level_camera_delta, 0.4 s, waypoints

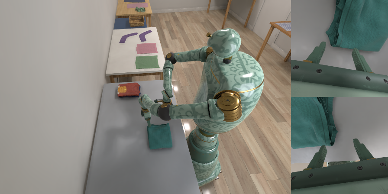R 127 1049 848, 0 99 -17, -6 17 98, 70. L -9 1058 801, 13 98 -18, 5 -18 -98, 69. Base. Camera 1135, -2 70 71, 100 4 0

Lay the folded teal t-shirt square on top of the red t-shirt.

R498512462499500500500 L502503503500500500500 B500500500
